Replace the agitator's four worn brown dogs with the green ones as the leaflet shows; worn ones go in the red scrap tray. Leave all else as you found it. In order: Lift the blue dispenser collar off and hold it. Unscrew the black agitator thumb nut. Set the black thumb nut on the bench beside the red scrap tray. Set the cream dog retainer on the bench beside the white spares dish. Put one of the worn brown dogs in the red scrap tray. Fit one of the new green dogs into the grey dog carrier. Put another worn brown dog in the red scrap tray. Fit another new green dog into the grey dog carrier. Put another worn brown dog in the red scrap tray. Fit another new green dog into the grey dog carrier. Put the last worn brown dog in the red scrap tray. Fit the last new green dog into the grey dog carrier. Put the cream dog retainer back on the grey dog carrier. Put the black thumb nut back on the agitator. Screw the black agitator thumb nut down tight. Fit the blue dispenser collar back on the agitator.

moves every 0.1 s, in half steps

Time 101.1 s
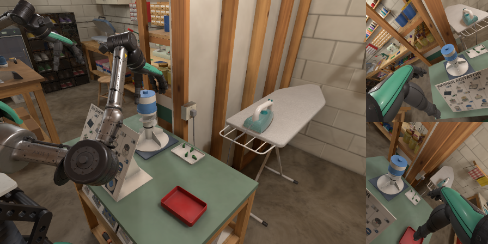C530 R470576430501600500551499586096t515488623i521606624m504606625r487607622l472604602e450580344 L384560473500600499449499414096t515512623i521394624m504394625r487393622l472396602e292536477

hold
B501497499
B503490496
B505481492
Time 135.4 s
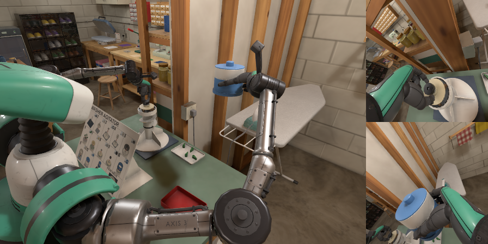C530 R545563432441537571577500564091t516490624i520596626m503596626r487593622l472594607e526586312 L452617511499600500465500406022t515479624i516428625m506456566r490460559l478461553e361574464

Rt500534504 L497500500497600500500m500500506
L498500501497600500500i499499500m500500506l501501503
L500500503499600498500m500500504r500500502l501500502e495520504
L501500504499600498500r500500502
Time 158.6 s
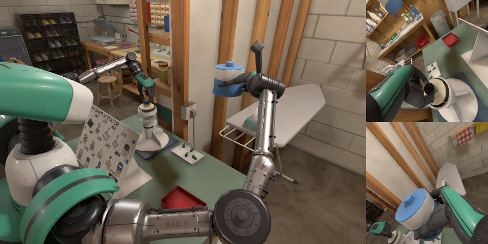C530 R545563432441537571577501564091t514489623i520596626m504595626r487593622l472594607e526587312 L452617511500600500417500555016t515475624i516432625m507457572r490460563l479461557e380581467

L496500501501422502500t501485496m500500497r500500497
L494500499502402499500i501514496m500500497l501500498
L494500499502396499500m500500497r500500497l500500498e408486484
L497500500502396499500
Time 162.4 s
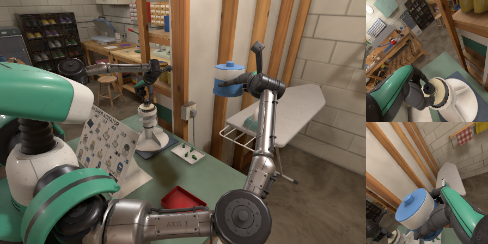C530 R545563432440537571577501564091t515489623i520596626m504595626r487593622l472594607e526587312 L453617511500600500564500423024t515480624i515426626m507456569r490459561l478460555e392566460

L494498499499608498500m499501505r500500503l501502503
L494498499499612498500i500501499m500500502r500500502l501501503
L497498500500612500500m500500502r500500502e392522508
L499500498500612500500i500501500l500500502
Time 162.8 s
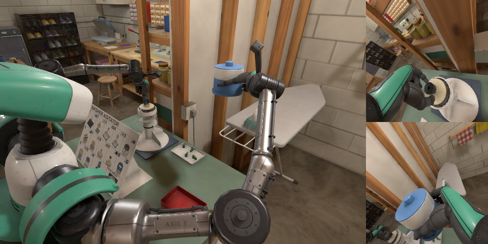C530 R544563432441537571577500564091t515489623i520596626m504595626r487593622l472594607e526587312 L452617510499600500486500401023t515480624i515427625m506456573r490459564l479462559e368567462

L499500498499610498500r500500502
L498500501499608498500m500500501r500501501e438540501
L497498502499604498500r500501501
L498498501499600498500
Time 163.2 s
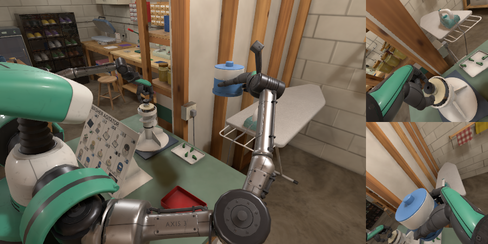C530 R544563432441537571577500564091t515489623i520596626m504595626r487593622l472594607e526587312 L452617510499600500419499441023t515480624i515426626m506456574r490460566l479461559e355575463

L500500503499598498500
L500500503499598498500
L501500502497600500500t500497501i500506500
L501500502497604500500t500496501
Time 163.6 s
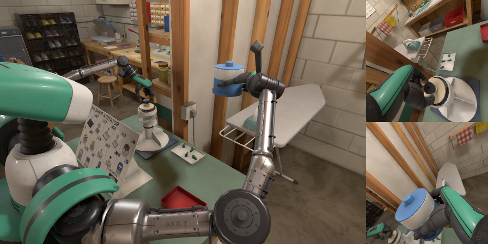C530 R544563432441537571577500564091t515489623i520596626m504595626r487593622l472594607e526587312 L452617511499600500401499511021t515479624i515428626m506456574r490460566l479461559e362580465

L503500500498574497500t500496500i500507499
L502500499499490498500t500494500i500501500
L496498498501418502500t500497499i500504499
L494496495502398499500t501491498i501508498m500500499r500500499l500499499e425488486
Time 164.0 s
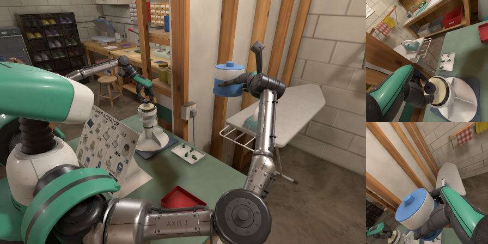C530 R545564432440537571577501564091t515489623i520596626m504595626r487593622l472594607e526587312 L452617511499600500400499504017t514475625i515430626m506456574r490460566l479461559e362581466

L496498495500400497500t502488497i502515496m500500497r500500497l501499498e446482485
L499498498502402499500t502486496i503520495l501499497
L502498499502402499500m500500497r500500497
L500498497502398499500m500500497r500500497l500500498
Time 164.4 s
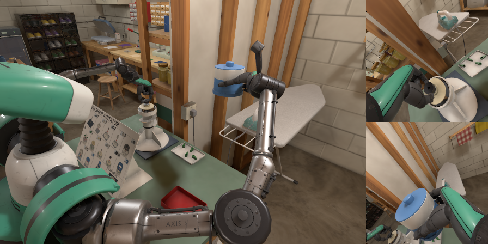C530 R545563432440537571577501564091t515489623i520596626m504595626r487593622l472594607e526587312 L452617511500600499430499429015t515474624i515432626m506456571r491460563l479460556e355577463

L500498497502392499500t501486496i502517495m500500497l500500498e540460497
L500498497503388500500m500500497r500500497l500500498
L502496499503386500500m500500497r500500497l500499498
L502496499501384502500e602464494
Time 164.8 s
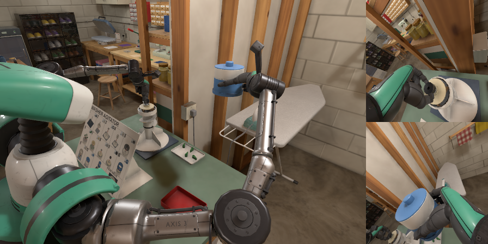C530 R544563432441537571577500564091t515489623i520596626m504595626r487593622l472594607e526587312 L452617510501600499494499400015t515474624i515432625m506456567r491460560l479460554e367570463

L502498499501382502500m500500497r499499497l500499498
L502498499501382502500
L503498500501384502500e623508481
L503498498501406502500t502485497m500499498r500499499l500499499
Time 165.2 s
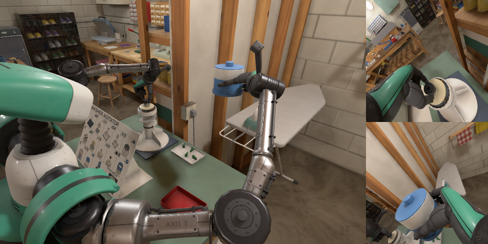C530 R545563432441537571577500564091t515489623i520596626m504595626r487593622l472594607e526587312 L452617511501600499579499438016t515474624i515432625m507456564r490459557l478459552e391568461

L503496498501450502500
L500494497
L499492498r500498499l500500499
hold
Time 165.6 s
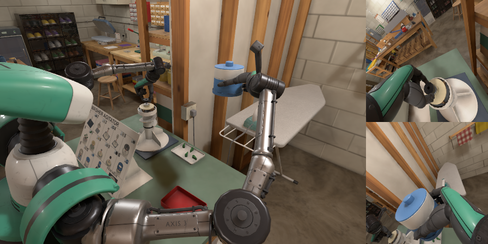C530 R544563432441537571577500564091t515489623i520596626m504595626r487593622l472594607e526587312 L452616510500600500586499449016t516474624i515432625m507455563r490458556l478458551e398569459

L500496500t500490497i502512497
Lt499494499i501508499
Lr500500501l501500501
Lt500494499m500500501
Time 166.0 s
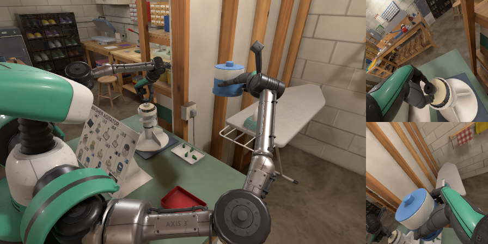C530 R545563432441537571577501564091t515489623i520596626m504595626r487593622l472594607e526587312 L452616510500600500586500449017t515475624i515431626m507455563r490457556l478458551e398569459

hold
hold
L502488499
L500476497
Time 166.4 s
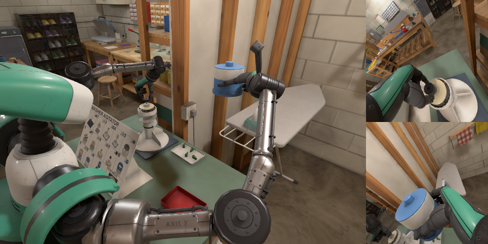C530 R545563432441537571577501564091t515489623i520596626m504595626r487593622l472594607e526587312 L453614510500600500586500449017t515475624i515432626m507455564r490457557l479458552e399569459

L506472491500504500500
L510478480500512500500
L523498460500528500500e483482498
L536522441500542500500
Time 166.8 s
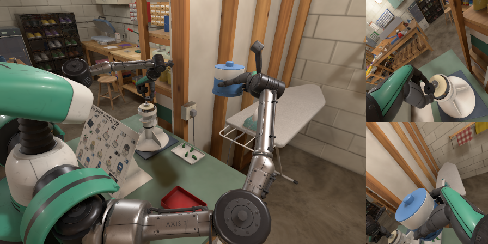C530 R545563432441537571577500564091t515489623i520596626m504595626r487593622l472594607e526587312 L457612504500600500577500437017t515475624i515432626m507455564r490457557l479458552e397566458

L543534428500550500500
L547536423500552500500t501491498i502510497
L547536423500554500500t501489498i502511497e493496500
L547536423500554500500t501488497i502513496m500500499e499496498
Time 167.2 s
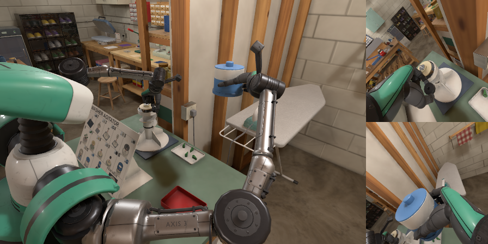C530 R545563432440537571577501564091t515489623i520596626m504595626r487593622l472594607e526587312 L467620488500600501547501411017t515475624i515432625m507455564r490457557l479458552e394565459

L547536423497554500500t501486497i502514497r500500499e504500499
L549536421497554500500t501484496i502515496l500500499e507504500
L549536421499554498500t501483496i502515496e512506499
L547538423500554500500e516508498
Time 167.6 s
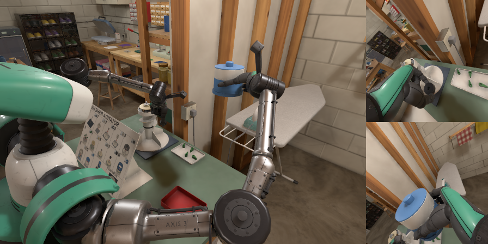C530 R545563432441537571577501564091t515489623i520596626m504595626r487593622l472594607e526587312 L478628471500600500507500400016t515475624i515432625m507455563r490457556l478458551e396565458

L547538423500554500500e516508498
L543538421499554498500e516508498
L536540418499556498500e513512500
L527542415499558498500e510510500
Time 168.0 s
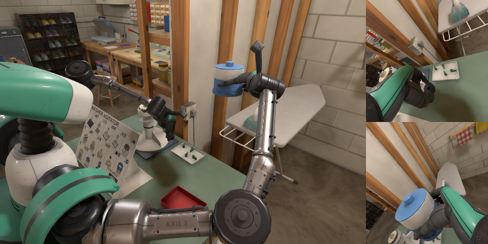C530 R545563432441537571577500564091t515489623i520596626m504595626r487593622l472594607e526587312 L487636455500600500471500404016t515475624i515432625m507455563r490457556l478458551e400567458

L512544416499546498500e514514499
L498544417499530498500e518512497
L482546416499516498500t501486497i502514497e522510493
L467546419t501491498i501509498e526510491
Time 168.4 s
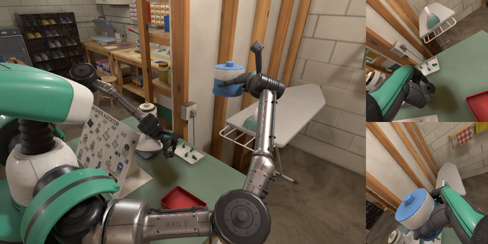C530 R545563432441537571577501564091t515489623i520596626m504595626r487593622l472594607e526587312 L487646437500600500448500415016t515475624i515432625m507455563r490457556l478458551e404569457

L458544424t501493498i501507498e526510491
L451544427m500500501r499500501l500500501e526512491
L447544429e529514488
L447544429e535514484
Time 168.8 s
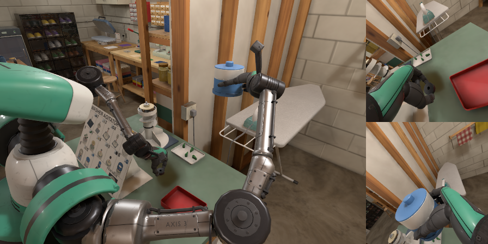C530 R544563432441537571577501564091t515489623i520596626m504595626r487593622l472594607e526587312 L476657418501600500448500415017t516476624i515432625m507455564r490457557l478458552e410572455

L453542433
L459542441
L468546457e531544492
L481548474e521558502
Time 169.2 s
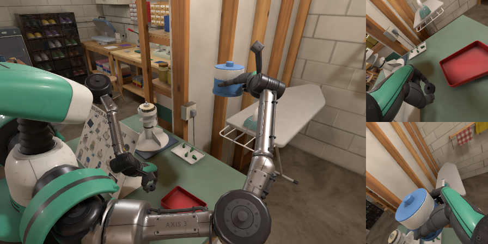C530 R545563432441537571577500564091t515489623i520596626m504595626r487593622l472594607e526587312 L468667407500600500448500415017t516476624i515432625m507455564r489457557l478458552e418578452

L492550489e512566506
L498550497e506564505
L500542500e504548502
L500532500e500540503
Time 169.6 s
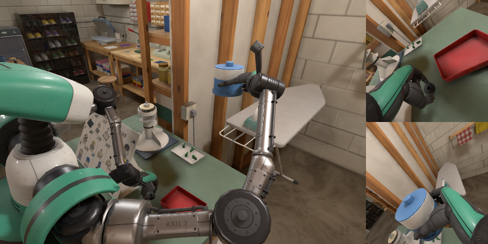C530 R545563432441537571577501564091t515489623i520596626m504595626r487593622l472594607e526587312 L467677406500600500448500415017t516476624i515432625m507455564r489457557l478458552e420591453

L500524500e496534505
L500516500e495528504
L499508498
hold
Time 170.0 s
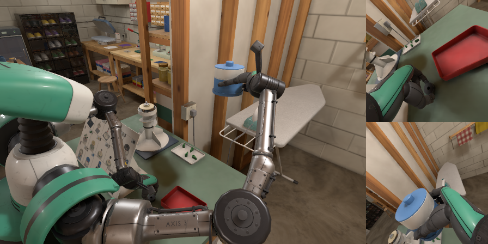C530 R545563432441537571577500564091t515489623i520596626m504595626r487593622l472594607e526587312 L467680406500600500448500415017t516475624i515432625m507455564r489457557l478458552e419597453

hold
hold
hold
L500502500
L500504500
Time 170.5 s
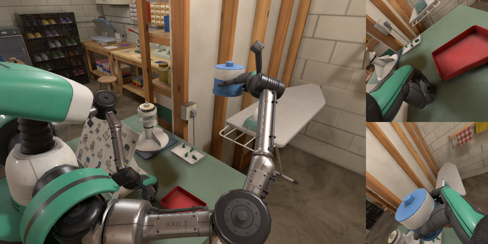C530 R545563432441537571577501564091t515489623i520596626m504595626r487593622l472594607e526587312 L467680406500600500448500415017t516475624i515432625m507455564r489457557l478458552e419597453

hold
Lt500491499i502509498
Lt500490498i502511497
Lt500488498i502513497r500500499
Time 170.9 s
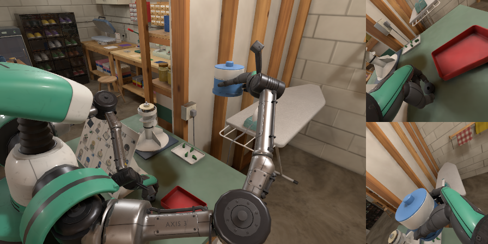C530 R545563432441537571577500564091t515489623i520596626m504595626r487593622l472594607e526587312 L467681406500600500448500415017t515475624i515432625m507455564r489457557l478458552e419597453

Rt500535504i501480501m500488499 Lt501486497i502514497m500500499
Lt501485496i502515496l500500499
Lt501484496i502516496
hold
Lt501488498i501512497
Lt500496499i500504499
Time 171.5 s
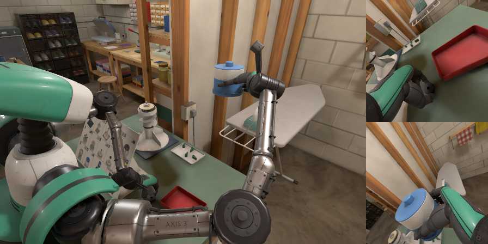C530 R545563432441537571577500564091t515489623i521596626m503595626r487593622l472594607e526587312 L467681406500600500448500415016t515475624i515432625m507455563r490457556l478458551e419597453

Lt500501500i500499500
Lt500501500i501499500
L498502501t500502500i501498500
Lt500502500i500498500
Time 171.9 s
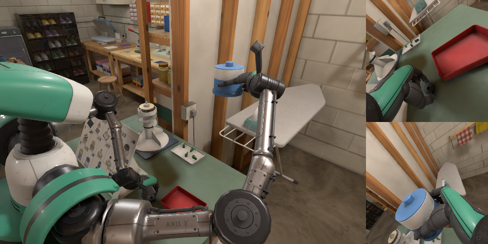C530 R545563432441537571577501564091t515489623i521596626m503595626r487593622l472594607e526587312 L467681406500600500448500415020t515477624i516430625m507455563r490457556l478458551e419597453

Lt500506500i500494500m500500502r500501502l500500501
Lt500508500i499493500m500501506r501503503l500500503
Li499493500m500502507r500502506l501501503
Lt500503500i499497500m500501507r500501504l501502505
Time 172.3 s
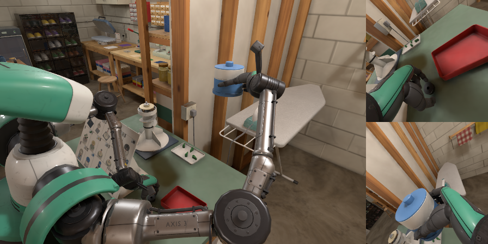C530 R545563432441537571577500564091t515489623i521596626m503595626r487593622l472594607e526587312 L467681406500600500448500415030t515484624i515423625m507457569r490460560l478459554e419597453

Rt502535504i499480501 L500498500i500499500m500500506r500500503l501501503
L500484500r500500502
L500466500r500500502l500500502
L500448500r500500502
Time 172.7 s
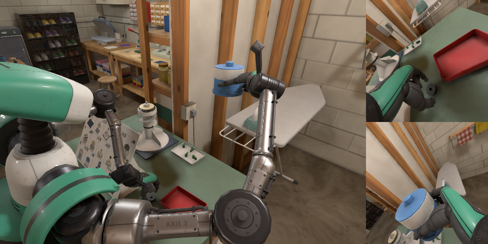C530 R545563432441537571577501564091t515489623i520596626m503595626r487593622l472594607e526587312 L467677406500600500448500415030t515484624i515422625m507456574r490460563l478460556e418595454

L501440504r500500502
L512436519r500500502l500500501e478460514
L526438538r500500502l501500501e472458513
L542442556m500500501e463462520
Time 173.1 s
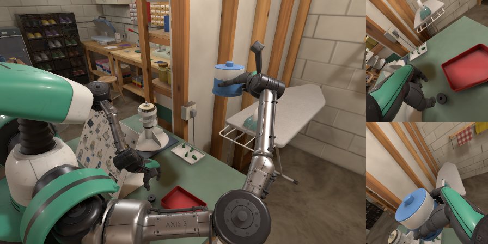C530 R545563432441537571577500564091t515489623i520596626m503595626r487593622l472594607e526587312 L471662412500600500448500415030t515484624i515422625m507456574r490460565l478460558e414588457

L551446572e460472520
L555448577l500501501e465478516
Re496494495 L556446578e473478510
L550448580e475476506
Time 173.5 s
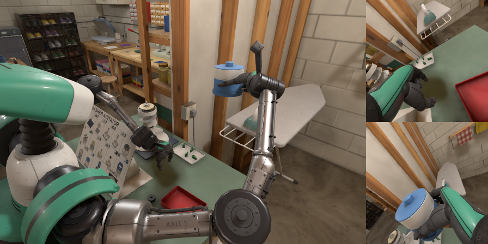C530 R545563432441537571577501564091t515489623i520596626m503595626r487593622l472594607e526587312 L482653427500600500448499415030t515484624i515422625m507456575r490460566l479461559e406582460

L544446582
L529448586500498500500
L514446589500494500500
L495448591502486499500
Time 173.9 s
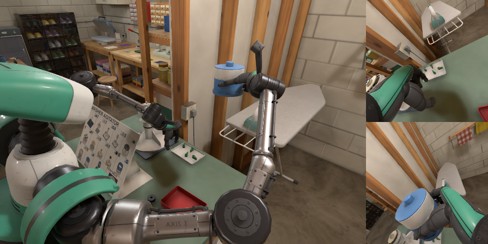C530 R545563432441537571577500564091t515489623i520596626m503595626r487593622l472594607e526586312 L488641446499600499449499414030t515484624i515422625m507456575r490460566l478461559e400579462

L480450590502478499500e460486510
L463452587500476500500e454484509
L455454586502476499500e452486509
L449458585500476500500e449490508
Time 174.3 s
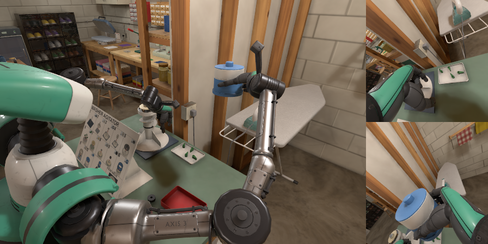C530 R545563432441537571577501564091t515489623i520596626m503595626r487593622l472594607e526586312 L480630468500600500467500406030t515484624i515422625m507456575r490460566l478461559e389576464

Rt500535504m501488499 L446456585500476500500
L447458582501478502500
L447458582501478502500
L448458584500478500500
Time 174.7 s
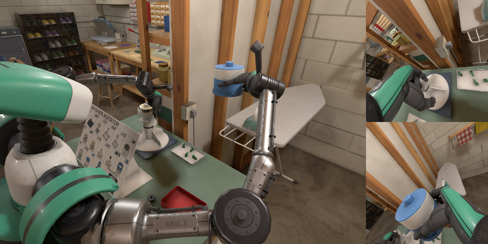C530 R545563432441537571577501564091t515489623i520596626m503595626r487593622l472594607e526586312 L468620486500600499483499401030t515484624i515422625m507456575r490460566l478461559e379575465

L448460584500476500500e466490498
L447458582503476500500
L449460578501478502500
L457470569500480500500
